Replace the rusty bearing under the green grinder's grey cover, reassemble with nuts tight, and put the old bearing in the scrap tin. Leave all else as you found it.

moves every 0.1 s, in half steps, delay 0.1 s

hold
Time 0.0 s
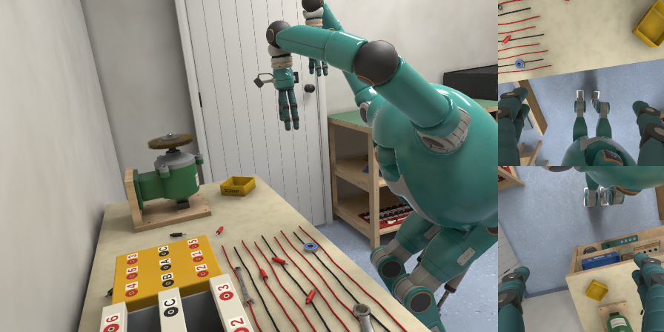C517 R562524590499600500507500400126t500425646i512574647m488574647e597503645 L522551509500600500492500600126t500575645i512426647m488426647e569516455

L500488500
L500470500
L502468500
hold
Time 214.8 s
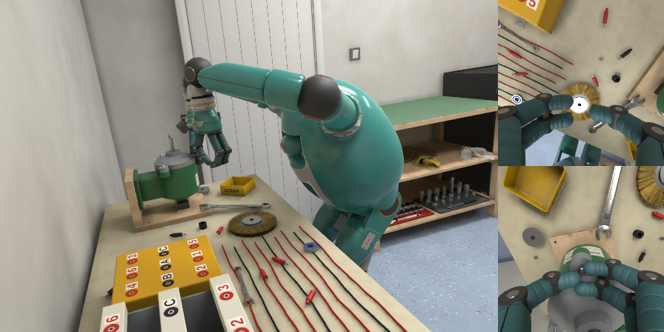C517 R448575539487599496533500406000t500491629i512511631m488500627e455520616 L469569474500600500434500575017t500518630i512483631m488484631e534529441

R503504495516390503500
R505504495516388503500
R505504497514388503500e495514495
R507506497514388503500t500513491i500485493m500496498
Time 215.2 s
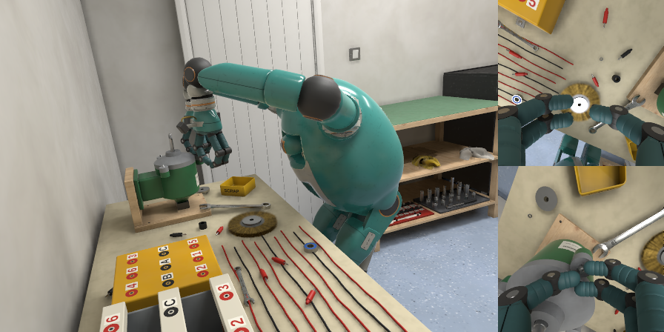C517 R449576538488599496587509451000t500490630i512511631m488500627e455522614 L469569474500600500434500575017t500518630i512483631m488484631e534529441

R506506499514390503500
R506506499514388503500e494516499
R506506501515388505500
R506506501513390505500
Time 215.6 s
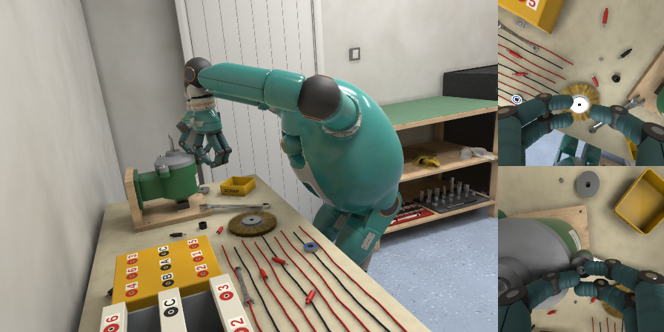C517 R450576538487599496591513540000t500490630i512511631m488499627e453525614 L469569474500600500434500575017t500518630i512483631m488484631e534529441

R505506503514390503500e496512501
R503506505514388503500
R503506505516388503500
R503506505514396503500t500510494i500489495m500498499e497508505
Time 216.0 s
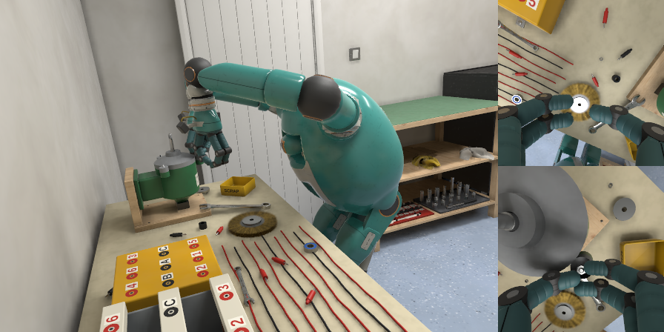C517 R451576539487599496532508594000t500491630i512511632m488499627e452528614 L469569474500600500434500575017t500518630i512483631m488484631e534529441

R502506502508434502500t500503498i500496498m500499499
R500504502504474501500t500499500i500501500m500501500
Rt500497500i500502500m500502500
R500504500t500496500i500504500m500504500
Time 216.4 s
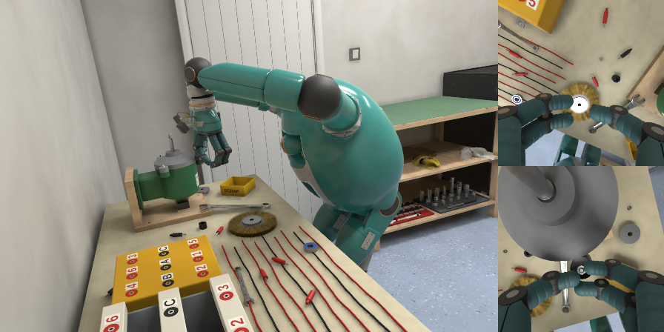C517 R451576539487599497503504600000t500490630i512512631m488500627e452528614 L469569474500600500434500575017t500518630i512483631m488484631e534529441

Rt500495500i500505500m500505500
Rt500493501i500506500m500511502
Ri500504500m500511503
Rt500496500i500503499
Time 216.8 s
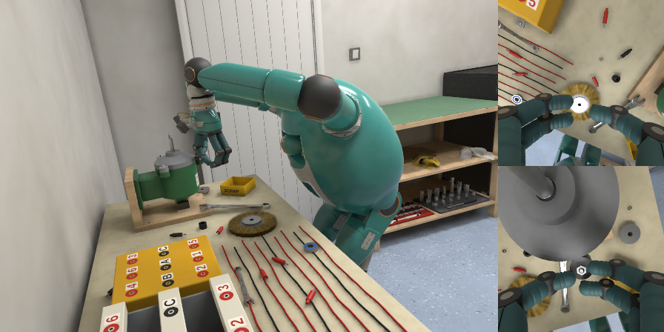C517 R451576539487599497503504600010t500484630i512516631m488507628e452528614 L469569474500600500434500575017t500518630i512483631m488484631e534529441

Rm500505502
hold
Rt500502500i500497500
Rm500501500
hold
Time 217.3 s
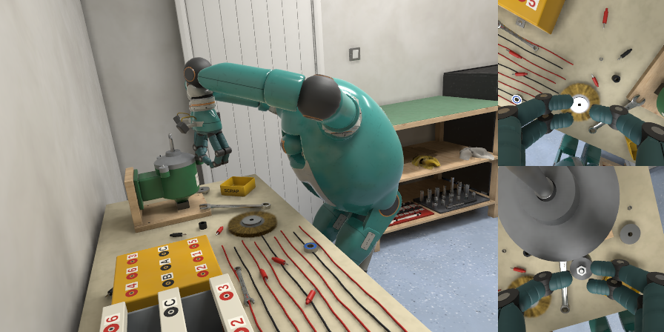C517 R451576539487599497503504600017t500482629i512518630m488514631e452528614 L469569474500600500434500575017t500518630i512483631m488484631e534529441

Ri500498500
R500500500498508500500
R498498498494548499500
R497496495488590498500
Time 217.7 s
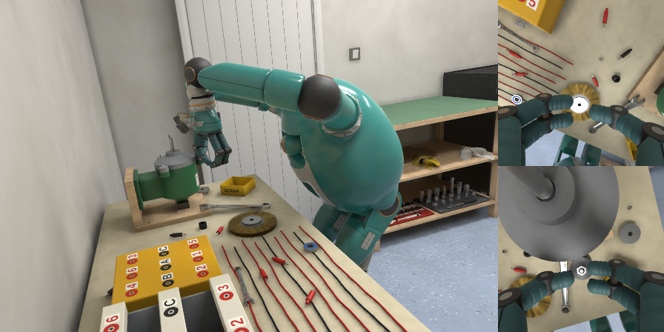C517 R451576539487599496505504600014t500484630i512515630m488514630e452528614 L469569474500600500434500575017t500518630i512483631m488484631e534529441

R497496495487610495500e504488499
R497498495487614495500
R495498497486614497500
R495498497486616497500e506484501
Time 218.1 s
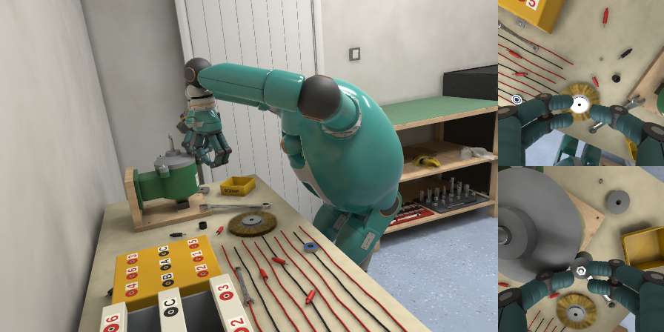C517 R451576538488599497579512560014t500484630i512515630m488514630e453526613 L469569474500600500434500575017t500518630i512483631m488484631e534529441

R494498501486616497500
R494498501486616497500
R494500501484614497500e505486505
R495500503484614497500
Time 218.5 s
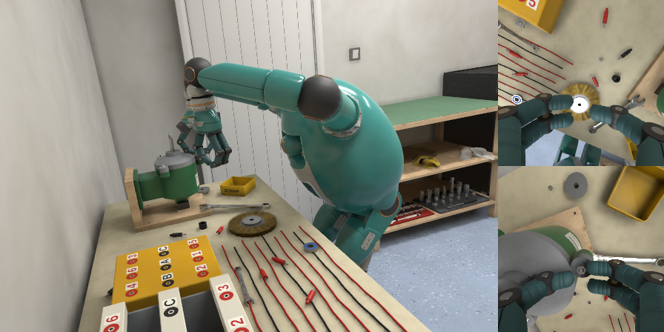C517 R449575538488599497597511478013t500484629i512515630m488514630e454523614 L469569474500600500434500575017t500518630i512483631m488484631e534529441

R497500505486616497500
R497500505487614495500e505484503
R497500505487614495500
R499500506486616497500
